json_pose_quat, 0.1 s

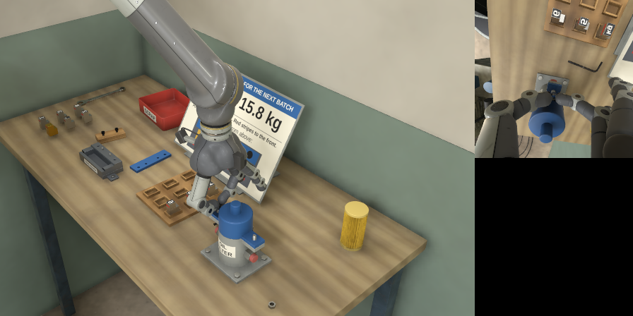R 554 -328 110, 0 0 -100, 99 14 0, 6, tips 0 -16 158, 30 106 170, 0 13 160, -30 110 168. Base. Camera -11 -1001 818, 56 61 -56, 74 -68 0
{"arm": {"position": [0.554, -0.328, 0.110], "rotation": [0.001, 0.656, 0.755, -0.001], "gripper": 0.006, "thumb": [0.000, -0.016, 0.158], "index": [0.030, 0.106, 0.170], "middle": [0.000, 0.013, 0.160], "ring": [-0.030, 0.110, 0.168]}, "base": [0.000, 0.000, 0.000]}

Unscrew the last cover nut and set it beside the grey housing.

{"arm": {"position": [0.554, -0.327, 0.115], "rotation": [0.001, 0.646, 0.763, -0.001], "gripper": 0.000, "thumb": [0.000, -0.010, 0.155], "index": [0.030, 0.099, 0.174], "middle": [0.000, 0.005, 0.156], "ring": [-0.030, 0.103, 0.172]}}
